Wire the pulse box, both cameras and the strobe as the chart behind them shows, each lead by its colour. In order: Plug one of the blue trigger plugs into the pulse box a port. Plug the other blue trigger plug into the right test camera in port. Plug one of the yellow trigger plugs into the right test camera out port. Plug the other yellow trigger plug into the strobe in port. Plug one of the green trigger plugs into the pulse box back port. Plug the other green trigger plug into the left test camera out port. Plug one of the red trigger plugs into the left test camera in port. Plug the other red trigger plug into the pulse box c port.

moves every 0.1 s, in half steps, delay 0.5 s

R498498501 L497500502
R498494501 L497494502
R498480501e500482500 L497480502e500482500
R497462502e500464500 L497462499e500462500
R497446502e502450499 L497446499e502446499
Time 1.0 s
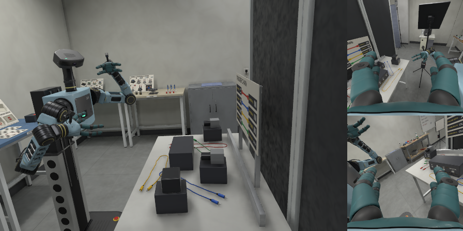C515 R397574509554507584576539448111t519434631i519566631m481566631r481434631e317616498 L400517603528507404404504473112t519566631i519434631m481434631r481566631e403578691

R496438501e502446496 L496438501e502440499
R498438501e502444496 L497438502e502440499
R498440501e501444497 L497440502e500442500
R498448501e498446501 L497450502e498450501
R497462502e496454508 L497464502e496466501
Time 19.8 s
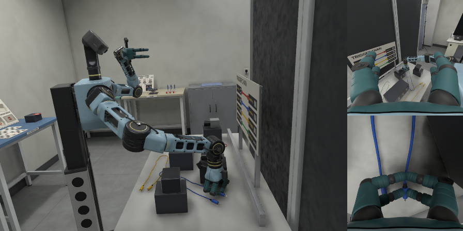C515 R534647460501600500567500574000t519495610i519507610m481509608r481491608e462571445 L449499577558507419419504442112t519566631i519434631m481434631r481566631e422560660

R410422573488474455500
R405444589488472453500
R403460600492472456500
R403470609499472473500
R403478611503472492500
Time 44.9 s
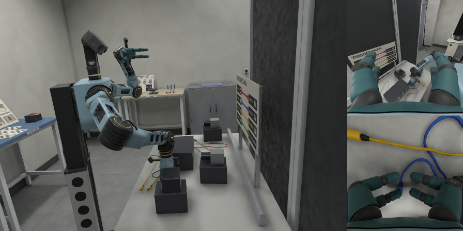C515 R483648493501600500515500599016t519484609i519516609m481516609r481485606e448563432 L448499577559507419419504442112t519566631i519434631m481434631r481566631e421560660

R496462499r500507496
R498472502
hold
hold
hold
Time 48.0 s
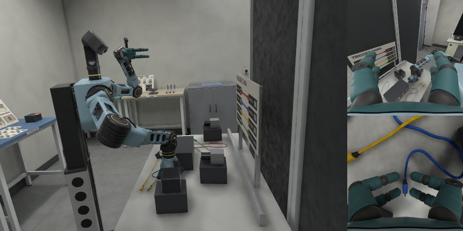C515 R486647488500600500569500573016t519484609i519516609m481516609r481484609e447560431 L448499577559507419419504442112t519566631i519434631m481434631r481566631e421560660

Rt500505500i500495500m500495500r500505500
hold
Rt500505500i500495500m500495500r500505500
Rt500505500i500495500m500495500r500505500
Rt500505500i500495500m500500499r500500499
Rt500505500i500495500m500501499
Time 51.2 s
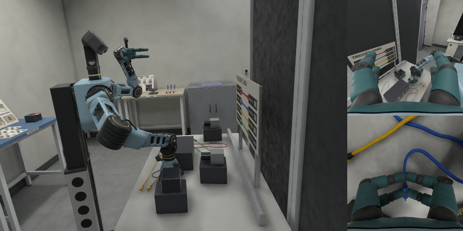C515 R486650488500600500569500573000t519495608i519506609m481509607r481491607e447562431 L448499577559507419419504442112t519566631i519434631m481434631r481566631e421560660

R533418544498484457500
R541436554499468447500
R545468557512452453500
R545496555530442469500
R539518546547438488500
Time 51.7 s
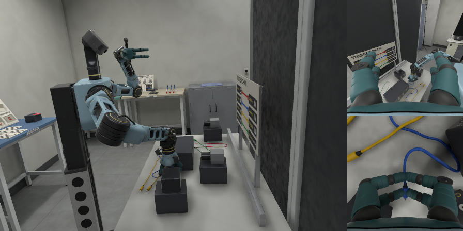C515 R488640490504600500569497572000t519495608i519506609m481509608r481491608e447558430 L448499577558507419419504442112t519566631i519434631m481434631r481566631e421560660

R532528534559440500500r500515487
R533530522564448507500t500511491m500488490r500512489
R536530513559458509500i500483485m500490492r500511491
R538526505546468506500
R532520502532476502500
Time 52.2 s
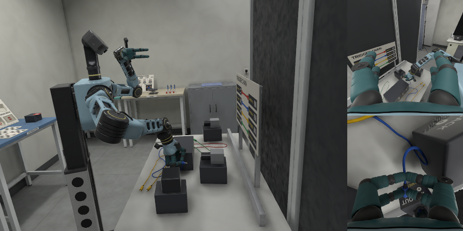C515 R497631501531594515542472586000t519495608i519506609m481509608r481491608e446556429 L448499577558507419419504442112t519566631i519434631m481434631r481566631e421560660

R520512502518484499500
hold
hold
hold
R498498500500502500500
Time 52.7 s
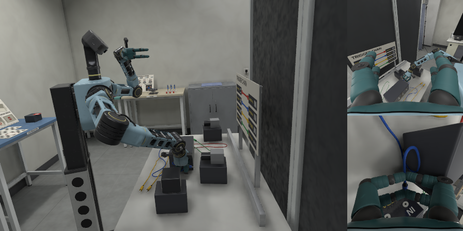C515 R504638506513580558515440579000t519495608i519505609m481505605r481495606e446557429 L448499577559507419419504442112t519566631i519434631m481434631r481566631e421560660

hold
hold
hold
R496476499491502494500
R492456497480504486500
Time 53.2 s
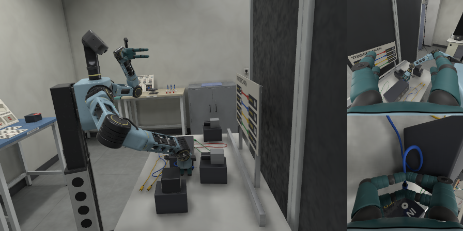C515 R506639507510577563511436576000t519495608i519505609m481505605r481495606e447560431 L448499577559507419419504442112t519566631i519434631m481434631r481566631e421560660

R485442493461510477500
R477444492447514468500
R474454487433518464500
R471466481429518465500
R461488469436514484500
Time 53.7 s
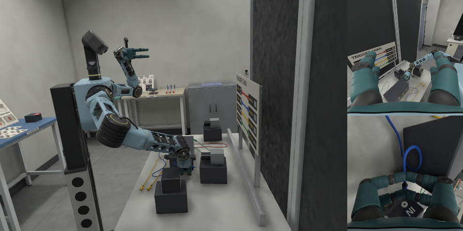C515 R506637506512578561511438577000t519495608i519505609m481505605r481495606e447560430 L449499577558507419419504442112t519566631i519434631m481434631r481566631e421560660

R446514460446510509500
R436546458463506538500
R434568462478502557500
R440584471488500557500
R447588480494500544500
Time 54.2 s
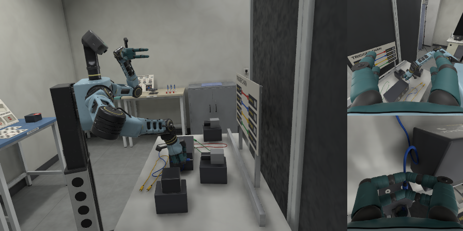C515 R501628502534591522509473596000t519495608i519505609m481505605r481495606e445552428 L448499577558507419419504442112t519566631i519434631m481434631r481566631e421560660

R459576489497500526500
R469558494
R480534496
Rt500510492i500484486r500510491
Rt500509494i500486489m500493496r500508494
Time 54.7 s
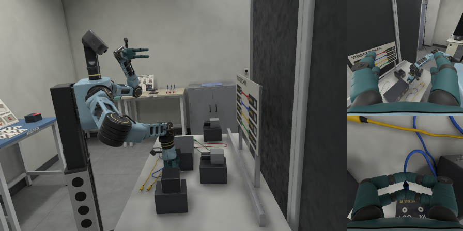C515 R489640494508600501515498599000t519495608i519505609m481505605r481495606e448559431 L448499577559507419419504442112t519566631i519434631m481434631r481566631e421560660

Rt500507495i500489491m500496498r500505496
Rt500505497i500492494m500499501r500503499
R498500500500500500500t500504497i500493495m500501502r500501500
Rm500500502r500502499
Rt500505497i500492494r500503498
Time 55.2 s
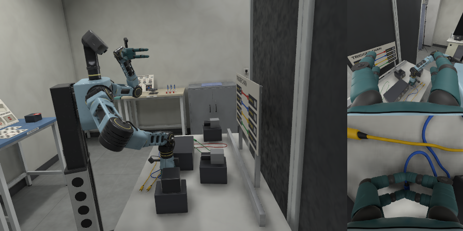C515 R484649493500600500516500599000t519495608i519506609m481505604r481495605e448564432 L448499577559507419419504442112t519566631i519434631m481434631r481566631e421560660

Rt500505496i500491493m500499501r500504497
Rt500506496m500498501r500505497
Rt500504496i500492493m500499501r500503497
Rt500498498i500499496m500504503r500498500
Rt500491500i500507498m500509505r500493502
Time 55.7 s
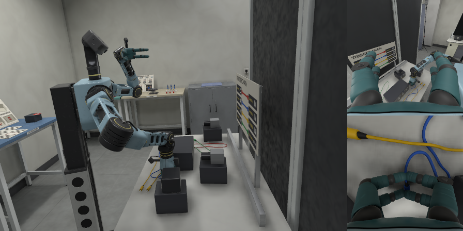C515 R484649493501600500516500599000t519495609i519506610m481505604r481493607e448564432 L448499577558507419419504442112t519566631i519434631m481434631r481566631e421560660

Rt500490500i500510499m500511505r500491502
Rt500491501i500509499m500512506
Ri500507499m500512507
Rt500499500m500511507
Ri500501499m500511508
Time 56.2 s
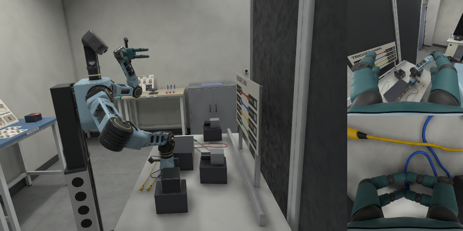C515 R484649493501600500516500599000t519494608i519507609m481505604r481492607e448564432 L448499577559507419419504442112t519566631i519434631m481434631r481566631e421560660

Ri500498500m500511508
hold
R498504500m500510508
R498502500m500510509
R498494500
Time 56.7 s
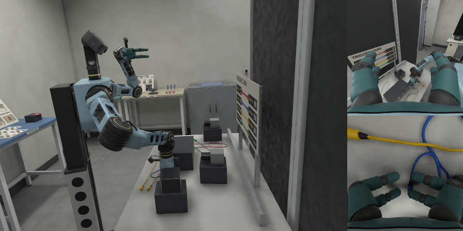C515 R484649493501600500516500599018t519484609i519519609m481513605r481484609e448563432 L448499577559507419419504442112t519566631i519434631m481434631r481566631e421560660

R498484498m500508508
R498474498500500502500
R498462498m500495498
R498466502m500492495
hold
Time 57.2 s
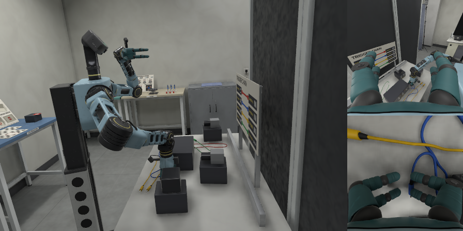C515 R484648493501600500516499599016t519484609i519516609m481518608r481484609e448563432 L448499577559507419419504442112t519566631i519434631m481434631r481566631e421560660

hold
R498498500m500498498
hold
hold
R498472498500506500500
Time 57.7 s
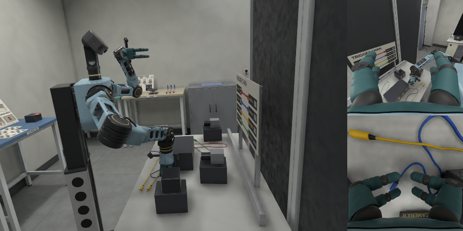C515 R484642493500600500516500599016t519484609i519516609m481519612r481484609e447560431 L448499577559507419419504442112t519566631i519434631m481434631r481566631e422560660

R499448494500516500500
R504446487500540500500
R507464481500564500500
R510494477500574502500
R510520479500570502500
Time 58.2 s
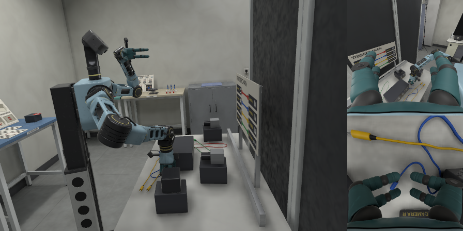C515 R484642493500600500516500599016t519484609i519516609m481516609r481484609e447560431 L448499577558507419419504442112t519566631i519434631m481434631r481566631e421560660

R507540483500550500500
R502546490
R499534496500510500500
hold
hold
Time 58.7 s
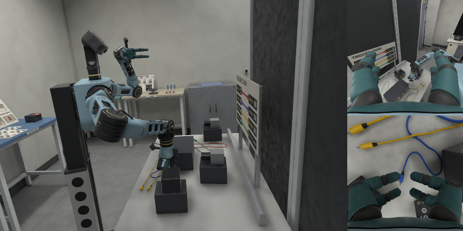C515 R485635490500600500550500586016t519484609i519516609m481516609r481484609e446555429 L448499577559507419419504442112t519566631i519434631m481434631r481566631e421560660

hold
hold
R495516503500500498500
R493532503
R493540503
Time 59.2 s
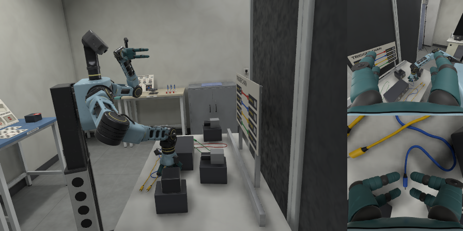C515 R486642488499600500564500576016t519484609i519516609m481516609r481484609e446557430 L448499577559507419419504442112t519566631i519434631m481434631r481566631e421560660

R498536502
R498528502
R498520500
R498510500
hold
hold
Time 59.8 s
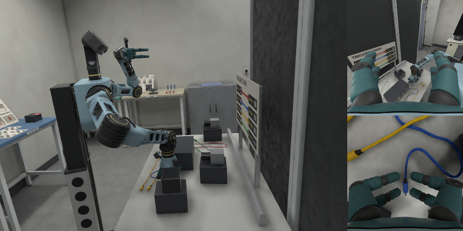C515 R486647488500600500564500576016t519484609i519516609m481516609r481484609e446560430 L448499577559507419419504442112t519566631i519434631m481434631r481566631e421560660

hold
Rt500505500i500495500m500495500r500505500
hold
Rt500505500i500495500m500495500r500505500
Rt500505500i500495500m500495500r500505500
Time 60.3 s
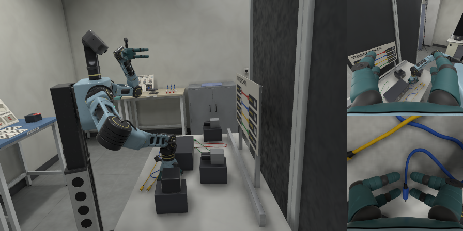C515 R486650488500600500564500576016t519484609i519516609m481516609r481484609e447562431 L448499577559507419419504442112t519566631i519434631m481434631r481566631e421560660

Rt500505500i500495500m500501500r500500499
Rt500505500i500495500m500501499r500499499
Rt500505500i500495500m500501499
Rt500505500i500495500
Rt500501499i500499499m500499500r500501500
Rt500505495i500492493m500492495r500508495
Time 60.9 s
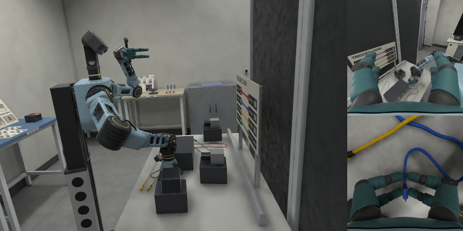C515 R486650488500600500564500576003t519491609i519510609m481512610r481488610e447562431 L448499577559507419419504442112t519566631i519434631m481434631r481566631e421560660

Rt500509491i500485487m500486490r500514490
Rt500512489i500482483m500483486r500517486
Ri500484485m500485488r500515488
Rt500509493i500487489m500489492r500511492
Rt500507495i500489492m500492495r500508495
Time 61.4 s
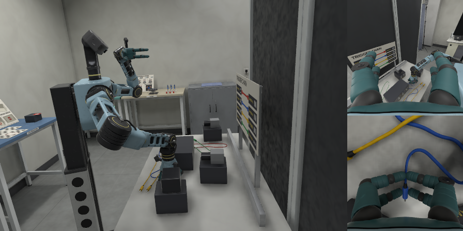C515 R486650488500600500564500576000t519494611i519508611m481513609r481488609e447562431 L448499577559507419419504442112t519566631i519434631m481434631r481566631e421560660

Rt500506496i500491494m500494496r500506496
Rt500504497i500494496m500497498r500503498
Rt500503498i500496497m500498499r500502499
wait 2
Rt500503498m500498499r500502499
Rt500500499i500498498m500499500r500501500
R498502500t500495499i500503499m500502501r500498501
Rt500492500i500506500m500504502r500496502
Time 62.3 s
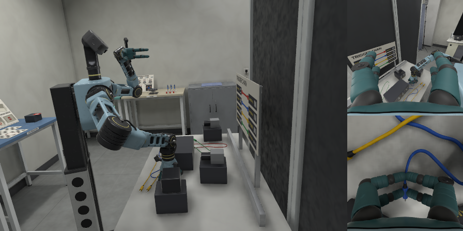C515 R486650488500600500564500576000t519495609i519507609m481510607r481490607e447562431 L448499577559507419419504442112t519566631i519434631m481434631r481566631e421560660

Rt500493500i500506500
Rm500503502r500497502
Rm500502501r500498501
Rm500501500r500499500
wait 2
Rt500505500i500495500m500495500r500505500
hold
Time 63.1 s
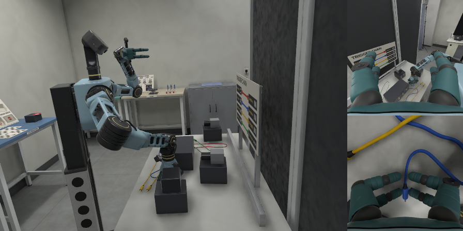C515 R486650488500600500564500576011t519486609i519513609m481514609r481486609e447562431 L448499577559507419419504442112t519566631i519434631m481434631r481566631e421560660

Rt500505500i500495500m500495500r500505500
Rt500505500i500495500m500500499r500499500
Rt500505500i500495500m500501499r500499499
Rt500505500i500495500
Rt500501499i500498499m500498499r500502499
Rt500505495i500492493m500491495r500509495
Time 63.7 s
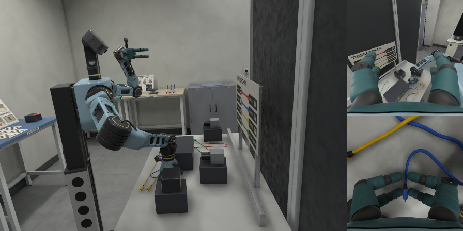C515 R486650488500600500564500576004t519490609i519510609m481512610r481488610e447562431 L448499577559507419419504442112t519566631i519434631m481434631r481566631e421560660

Rt500509491i500486487m500485489r500515489
Rt500512489i500482484m500483486r500517486
hold
Rt500509492i500486488m500485488r500514488
Rt500507495i500489491m500488491r500512492
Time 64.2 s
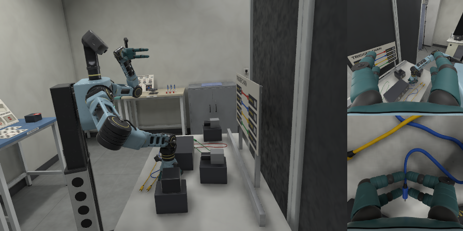C515 R486650488500600500564500576000t519493610i519509610m481512609r481488609e447562431 L448499577559507419419504442112t519566631i519434631m481434631r481566631e421560660

Rt500505497i500491494m500491494r500509495
Rt500503498i500494496m500494496r500506497
Rt500502499i500497498m500497498r500503499
Rt500502499m500497498
hold
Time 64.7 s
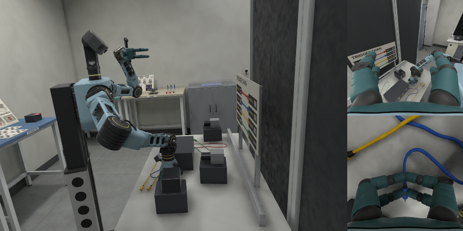C515 R486650488500600500564500576000t519495607i519505608m481510608r481491607e447562431 L448499577559507419419504442112t519566631i519434631m481434631r481566631e421560660

hold
Rt500500499i500499498m500498499r500502499
Rt500495500i500503499m500501500r500499500
Rt500493500i500506500m500503501r500497501
Rt500493501i500506500r500497501
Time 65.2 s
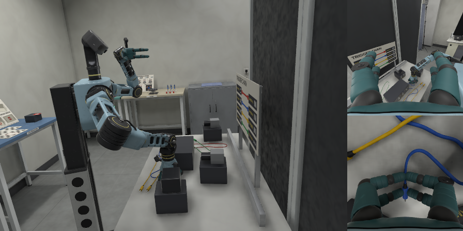C515 R486650488500600500564500576000t519494609i519507609m481511608r481490608e447562431 L448499577559507419419504442112t519566631i519434631m481434631r481566631e421560660

Rr500497501
Rm500502500r500497501
Rt500499500m500501500r500499500
hold
hold
Rt500505500i500495500m500495500r500505500
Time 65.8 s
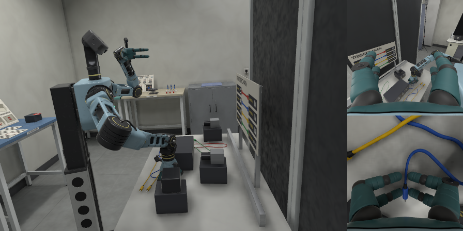C515 R486650488500600500564500576010t519487609i519513609m481513609r481487609e447562431 L448499577559507419419504442112t519566631i519434631m481434631r481566631e421560660

hold
Rt500505500i500495500m500495500r500505500
Rt500505500i500495500m500501500r500499500
Rt500505500i500495500m500501499
Rt500505500i500495500
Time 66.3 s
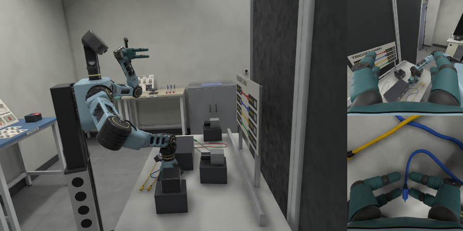C515 R486650488500600500564500576012t519486609i519514609m481514609r481486609e447562431 L448499577559507419419504442112t519566631i519434631m481434631r481566631e421560660

Rt500502499i500499499m500498499r500501499
Rt500505495i500491493m500491494r500509494
Rt500509491i500485487m500485489r500515489
Rt500512489i500482483m500483485r500518485
Ri500483485m500484487r500516487
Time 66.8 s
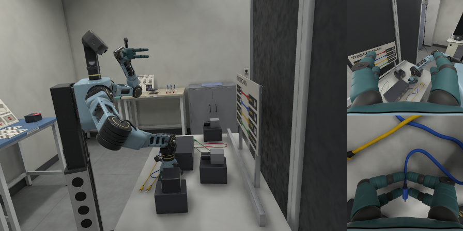C515 R486650488500600500564500576000t519493610i519509610m481513610r481487610e447562431 L448499577559507419419504442112t519566631i519434631m481434631r481566631e421560660

Rt500510492i500485487m500485488
Rt500508494i500488490m500488491r500512491
Rt500506496i500491493m500490494r500510494
Rt500504497i500493495m500493496r500507496
Rt500503498i500496497m500496498r500504498
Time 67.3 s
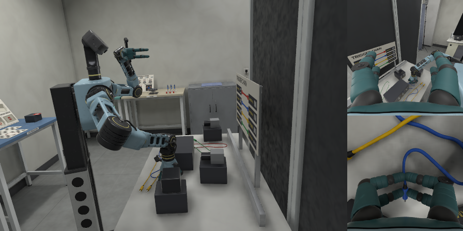C515 R486650488500600500564500576000t519495608i519506608m481510607r481490608e447562431 L448499577558507419419504442112t519566631i519434631m481434631r481566631e421560660

Rt500502499i500497498m500497498r500503498
hold
Rm500496498r500504498
Rt500501498i500497497m500497498r500503498
Rt500497499i500501498m500500499r500500499
Rt500493500i500505500m500503501r500498501
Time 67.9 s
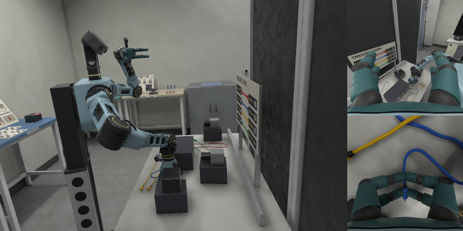C515 R486650488500600500564500576000t519494608i519506608m481510608r481490608e447562431 L448499577559507419419504442112t519566631i519434631m481434631r481566631e421560660

Rt500493501i500506500r500497501
Rt500494501i500506500m500503501
Rt500498500i500503500
R498498502
hold
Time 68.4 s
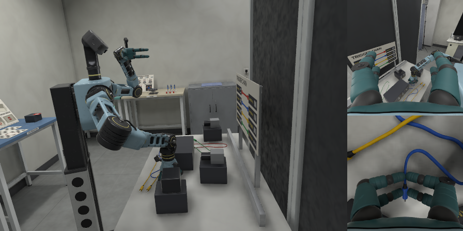C515 R486650488500600500564500576001t519492608i519509609m481511608r481488608e447562431 L448499577559507419419504442112t519566631i519434631m481434631r481566631e421560660

hold
R498498500
hold
hold
Rt500505500i500495500m500495500r500505500
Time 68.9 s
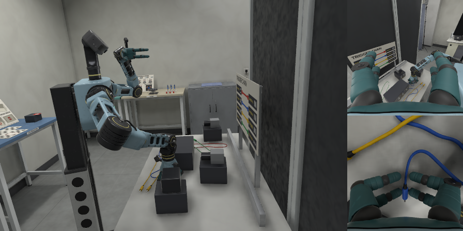C515 R486650488500600500564500576012t519486609i519514609m481514609r481486609e447562431 L448499577559507419419504442112t519566631i519434631m481434631r481566631e421560660

hold
Rt500505500i500495500m500495500r500505500
Rt500505500i500495500m500500499r500500499
Rt500505500i500495500r500499499
Rt500505500i500495500
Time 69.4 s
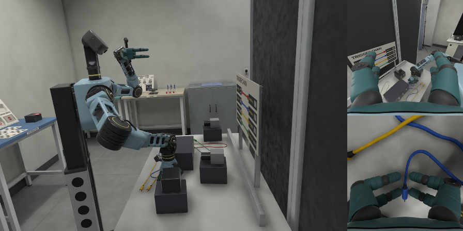C515 R485650488500600500564500576012t519486609i519514609m481514609r481486609e447562431 L448499577559507419419504442112t519566631i519434631m481434631r481566631e421560660

Rt500506499i500494499
Rt500503498i500496497m500496498r500504498
Rt500507494i500489491m500489493r500511493
Rt500511489i500483484m500484487r500517487
Rt500512489i500482483m500483486r500517486
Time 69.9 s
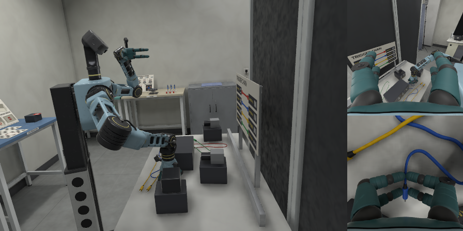C515 R485650488500600500564500576000t519493610i519508610m481513609r481488609e447562431 L448499577559507419419504442112t519566631i519434631m481434631r481566631e421560660

Rt500510491i500485486m500486489r500514489
Rt500508494i500488490m500489493r500511493
hold
Rt500506495i500490493m500492495r500508495
Rt500504497i500493495m500495497r500505497
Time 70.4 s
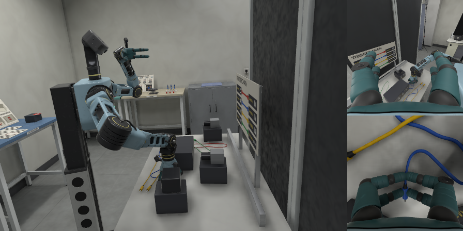C515 R485650488500600500564500576000t519495609i519507609m481509607r481491608e447562431 L448499577559507419419504442112t519566631i519434631m481434631r481566631e421560660

Rt500503498i500496497m500498499r500503499
hold
Ri500495497m500497499
hold
hold
Rt500503498
Rt500500498i500498497m500499499r500501499
Rt500495499i500503499m500502500r500498500
Rt500492500i500506500m500504501r500496501
Rt500493500i500506500r500496501
Ri500505500m500503501
Ri500502500
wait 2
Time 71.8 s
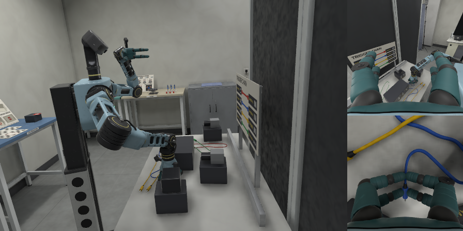C515 R485650488500600500564500576000t519493609i519508609m481511608r481490608e447562431 L448499577559507419419504442112t519566631i519434631m481434631r481566631e421560660

R498502500
R498504500
hold
hold
hold
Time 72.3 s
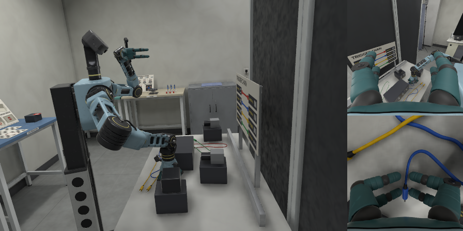C515 R485650488500600500564500576012t519486609i519514609m481514609r481486609e447562431 L448499577559507419419504442112t519566631i519434631m481434631r481566631e421560660

hold
hold
hold
Rt500505500i500495500m500495500r500505500
R498500500
